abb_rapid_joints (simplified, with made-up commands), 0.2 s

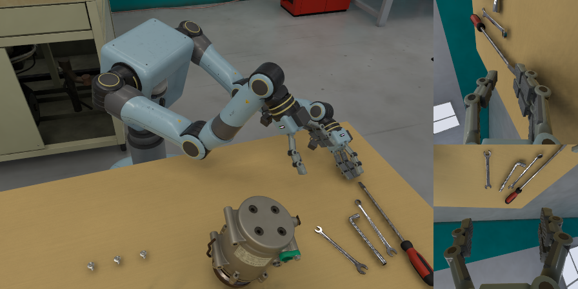R joints 92 1 74 -1 -108 17, 770 -259 230, 66 -3 -75, 25 95 19, 91. L joints 80 -16 41 23 -47 57, 873 -45 38, 73 -54 -43, -34 25 -90, 26. Torso joints 151. Camera 851 -938 824, -35 67 -65, 88 47 1
T_ROB_R: MoveAbsJ [91.6,1.4,73.8,-0.5,-107.9,17.1], v10, fine, tool0;
T_ROB_R: g_MoveTo 90.6;
T_ROB_L: MoveAbsJ [79.5,-15.8,41.2,23.1,-47.0,57.5], v10, fine, tool0;
T_ROB_L: g_MoveTo 26.5;
Set_torso [151.2];

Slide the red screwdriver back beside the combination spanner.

T_ROB_R: MoveAbsJ [91.5,1.4,74.0,-0.6,-107.9,17.1], v10, fine, tool0;
T_ROB_R: g_MoveTo 90.5;
T_ROB_L: MoveAbsJ [75.0,-14.9,55.2,21.4,-56.3,60.3], v300, fine, tool0;
T_ROB_L: g_MoveTo 66.4;
